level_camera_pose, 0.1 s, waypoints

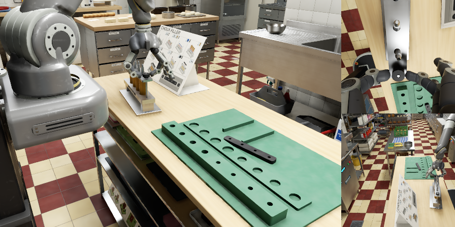R -97 372 1114, 3 100 1, 95 -3 31, 32, tips 0 -29 158, 30 94 176, 0 26 161, -30 97 175. Base. Camera 1375, 0 44 90, 100 0 0
R476593529503600501595497531032t500500500i500500500m500500500r500500500 B500500500

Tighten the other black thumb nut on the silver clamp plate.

R476593528502600502571497570033i500518490r500515492 B500500501
